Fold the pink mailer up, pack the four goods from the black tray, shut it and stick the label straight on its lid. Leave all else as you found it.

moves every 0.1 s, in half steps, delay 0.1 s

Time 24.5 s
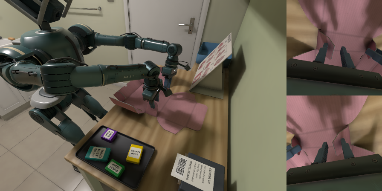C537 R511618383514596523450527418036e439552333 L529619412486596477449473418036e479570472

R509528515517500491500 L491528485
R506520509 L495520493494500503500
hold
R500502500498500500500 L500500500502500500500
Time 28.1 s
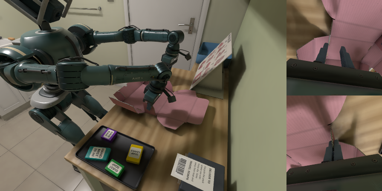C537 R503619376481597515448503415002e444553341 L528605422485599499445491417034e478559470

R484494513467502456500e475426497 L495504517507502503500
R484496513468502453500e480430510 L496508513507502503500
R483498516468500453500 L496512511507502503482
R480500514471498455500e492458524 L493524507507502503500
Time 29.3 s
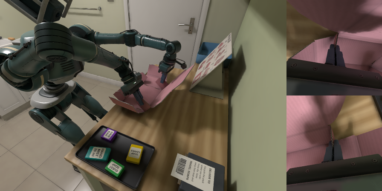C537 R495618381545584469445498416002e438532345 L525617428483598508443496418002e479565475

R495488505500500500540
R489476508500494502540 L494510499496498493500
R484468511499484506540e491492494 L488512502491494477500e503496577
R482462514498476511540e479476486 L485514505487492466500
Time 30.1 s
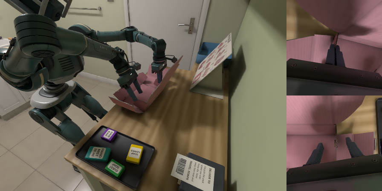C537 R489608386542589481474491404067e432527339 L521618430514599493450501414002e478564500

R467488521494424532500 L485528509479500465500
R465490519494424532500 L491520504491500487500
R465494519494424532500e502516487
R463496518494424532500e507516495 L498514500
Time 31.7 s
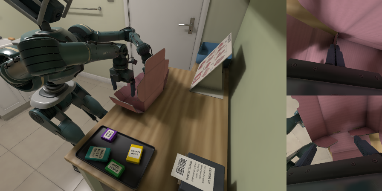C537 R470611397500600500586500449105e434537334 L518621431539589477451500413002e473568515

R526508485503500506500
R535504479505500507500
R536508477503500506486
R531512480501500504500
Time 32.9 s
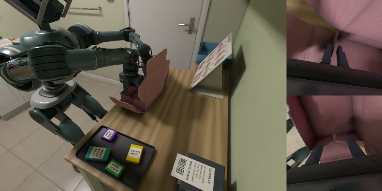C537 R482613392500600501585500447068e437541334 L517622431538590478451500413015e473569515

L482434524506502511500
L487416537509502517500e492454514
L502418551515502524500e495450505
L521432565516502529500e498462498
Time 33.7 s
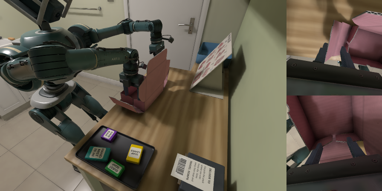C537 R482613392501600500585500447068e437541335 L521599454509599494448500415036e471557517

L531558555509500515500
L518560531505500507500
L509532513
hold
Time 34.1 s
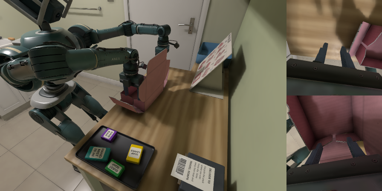C537 R482613392501600500585500447068e437541335 L527608464499600500447500415036e472559515

L502502498
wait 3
L502502500
hold
hold
L489498476500500500510
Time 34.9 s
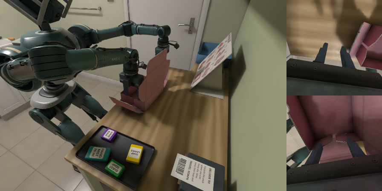C537 R482613392501600500585500447068e437541335 L527608464500600500447500415036e472560515

L476494450500502500522
L467486437
L466482441500500500520
L469478445497500496500
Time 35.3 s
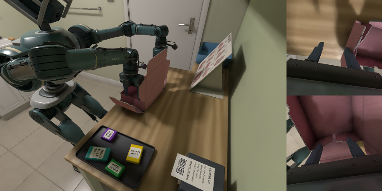C537 R482613392501600500585499447068e437541335 L522606455500600500446500416062e473559512

L473482444495500493508e504484487
L477492445491500485500
L481508447488500480500
L484524450483500477500
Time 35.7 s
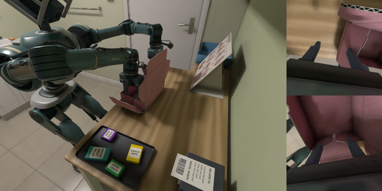C537 R482613392501600500585499447068e437541335 L516603443508600496446501416074e474557510

L489538453482498473496
L494548460482498473500
L500554467482500473485
L506556476482500471500
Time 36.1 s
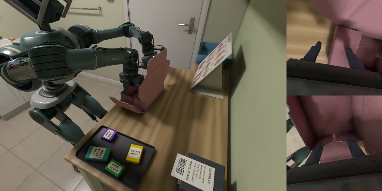C537 R482613392501600500585499447068e437541335 L513609435525596485447501415070e473561514

L509554486482500473485
L511548496485500476500
L513542502488500478485
L514536508491500483500
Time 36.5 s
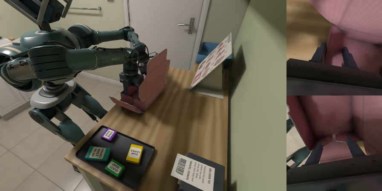C537 R482613392501600500585499447068e437541335 L514619431542586473447500415047e471568519

L514530509494500491483
L510526508499500496500
L507528507
L508528509502498500500e500502500
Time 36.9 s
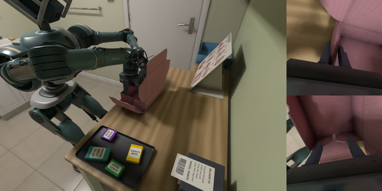C537 R482613392501600500585499447068e437541335 L515625432550581468446499416022e469572522

L508522509
L506522511
L506520509502498502478
hold
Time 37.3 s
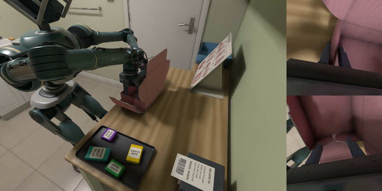C537 R482613392501600501585499447068e437541335 L516626432550581468446499416022e469572522

L508520509
hold
hold
L502518502
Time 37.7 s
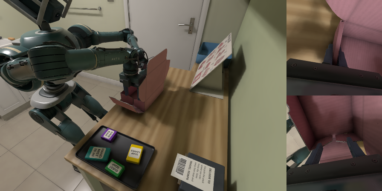C537 R482613392501600500585499447068e437541335 L516626433549581469447500415010e469572522

hold
hold
hold
hold
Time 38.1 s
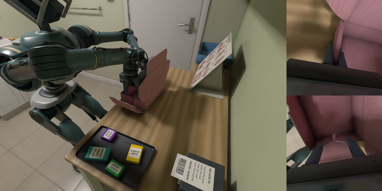C537 R482613392501600500585499447068e437541335 L516627433549581469446500416009e469572522

hold
hold
hold
hold
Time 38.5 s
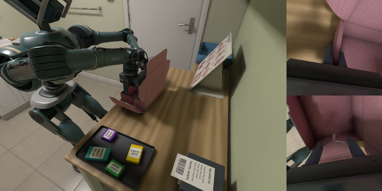C537 R482613392501600500585499447068e437541335 L516627433549581469446500416009e469572522

L502520502
L502526502
L502532502
L502536502500498498521
L502538502
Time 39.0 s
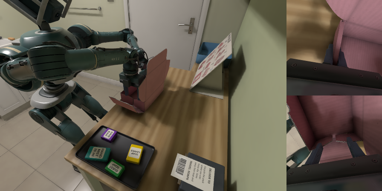C537 R482613392501600500585499447068e437541335 L516627433549581469446500416009e469572522

hold
hold
R497514496498504502468 L505530503501500496500
R495486493498516502500 L510528508514500489500
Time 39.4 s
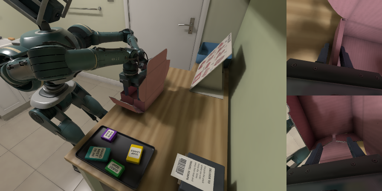C537 R482613392501600500585499447068e437541335 L516628433549582469446500416030e469573522

R493456487500534500500e480466490 L513526514523498481500
R492440479500552498500e471456485 L510524510517498484500
R486446472500566500500e468460482 L507526505505498493491
R481458465500572502500e465466476 L501522496488498502500
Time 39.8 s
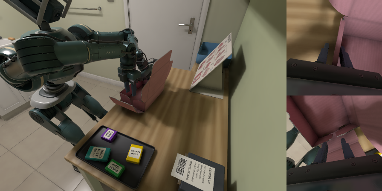C537 R480606389501600500571499429037e434536333 L517627435554581478447513416030e470572519

R477468458500574502500e460470471 L498516492476498511500
R474480452500574500500e457476468 L501516494479498508500
R470488451500574500500e457480466 L504516499
R470494449500572500500e457484466
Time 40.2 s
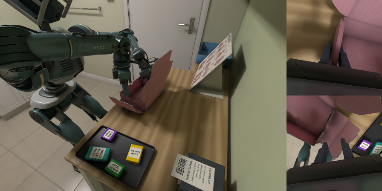C537 R474598379501600500518500402036e425530327 L516627433548582469447500415021e469573522

R470500449498572500500e455488468
R470506449498574500500e455492470
R472514452500570502500e460496471
R478538460500552502500e474512470
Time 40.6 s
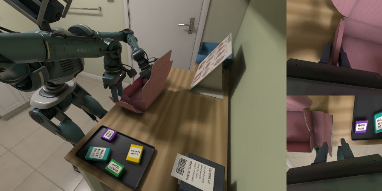C537 R467598369501600500465500406036e415527320 L516627433549582469447500415021e469573522

R485558474500532500510e495534473
R506542511500514500500e522528498 L505516503500500498500
R529510543500504500519
R540488559
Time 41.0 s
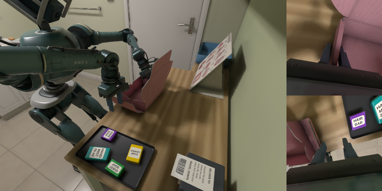C537 R465606365500600501447501415046e414531315 L516627433549581469447500415021e469572522

R540480559500500500516
R537478554497500496500
R539482552495500493508
R540492547491498485500e528478551
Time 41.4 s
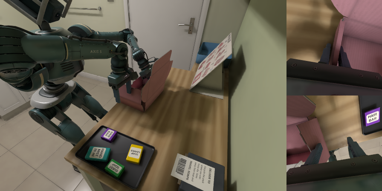C537 R473602377501600500447500415070e423529325 L516627433549581469447500415021e469572522

R541506543488498478500
R540522537485500474500
R537536533484500472496
R534546528484500471500
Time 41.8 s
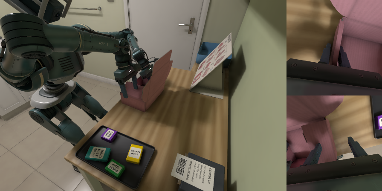C537 R482604387517598489447500415074e429526336 L516627433549581469447500415021e469572522

R529552521484500471487
R523554512482500473500e524496559 L502518502
R516554501482500473485
R511546494485498474500e521514533
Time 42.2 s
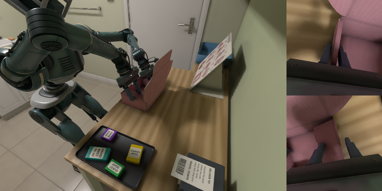C537 R487613391534591478447500415058e435525348 L516627433549581469447500415021e469572522

R506538491488498478484e520528510
R504532489491500485500e518532500
R500528490494502491483e516528497
R500526492e513528493
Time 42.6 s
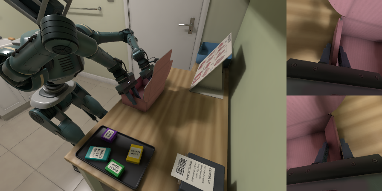C537 R488622389549582470447500415030e439529352 L516627433549582469447500415021e469573522

R499528494e512532489
R499530496e510530490
R499524494498500502500e508526490
R499516494
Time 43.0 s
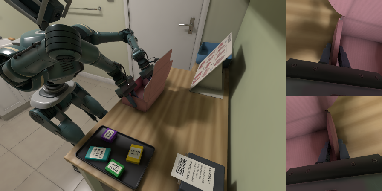C537 R488625388550581470447501415023e441534350 L516627433549581469447500415021e469573522

R499516494498500502490
R499516496498500500490
R501514496498500500490
R502514498498500500491
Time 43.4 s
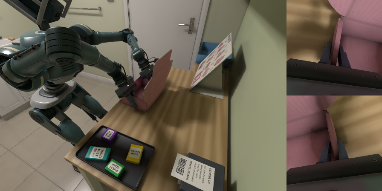C537 R488625388550581469447500415018e441535349 L516627433549581469447500415021e469573522

R502514500498500498491
R504514499498500498492
R504514501498500498493
R504514501498502498494
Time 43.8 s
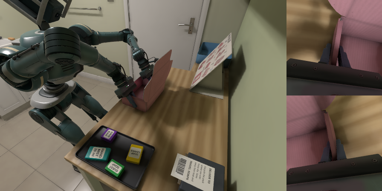C537 R487625387550581470447500415012e441535348 L516627433549581469447500416021e469573522

R505514503498502498494
R505514503498502500495
R505512505500502498495
R507512505500502498495
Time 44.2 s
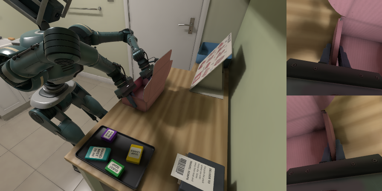C537 R487625387550581470448500415009e441535348 L516627433549581469446500416021e469573522

R507512505498502500495
hold
hold
hold
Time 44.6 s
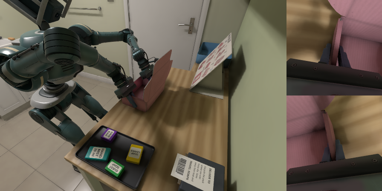C537 R487625387550581470448500415009e441535348 L516627433549581469447500416021e469573522

hold
R505514503500500498506
R504516501500498498500
R502520502
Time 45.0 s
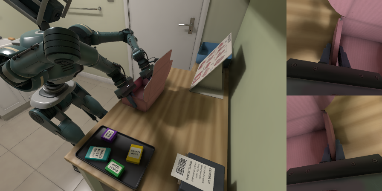C537 R487626387550581470448500414009e441535348 L516627433549581469447500416021e469573522

R502526502
R502528502500498500500
R502530502500498500506
R502530502
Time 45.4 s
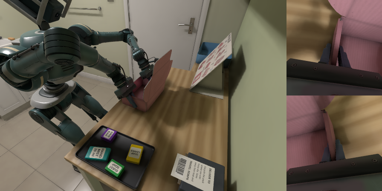C537 R487626387550581470448500414009e441536348 L516627433549581469447500416021e469573522

hold
hold
hold
R504530499
